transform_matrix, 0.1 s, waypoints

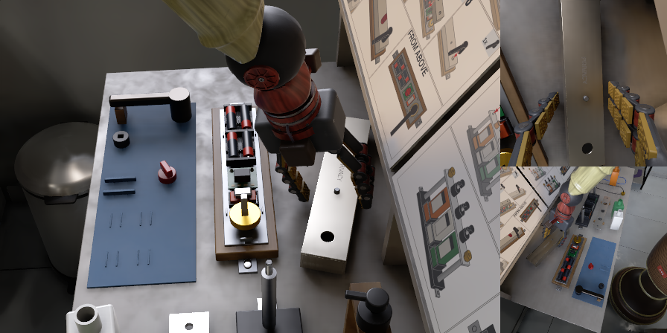R 666 -308 36, 35 -8 -93, 59 -75 28, 74. Camera 219 -725 707, 42 56 -72, 79 -62 -2
matrix: 0.726 0.593 0.347 0.666 0.652 -0.754 -0.077 -0.308 0.216 0.282 -0.935 0.036; gripper: 0.074

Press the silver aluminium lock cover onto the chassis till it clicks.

matrix: 0.733 0.602 0.317 0.664 0.641 -0.767 -0.025 -0.306 0.228 0.222 -0.948 0.030
